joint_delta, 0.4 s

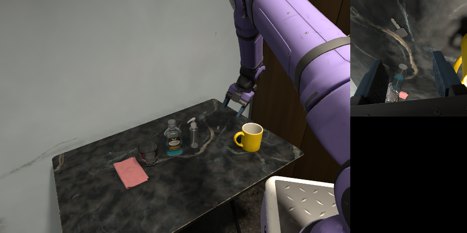R joints 63 62 -22 87 58 48 -8, 448 -733 127, 34 5 -94, -88 38 -30, 63. Camera 427 132 643, 26 -80 -54, -96 -26 -8

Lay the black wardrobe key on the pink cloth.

R420550455459436456492489
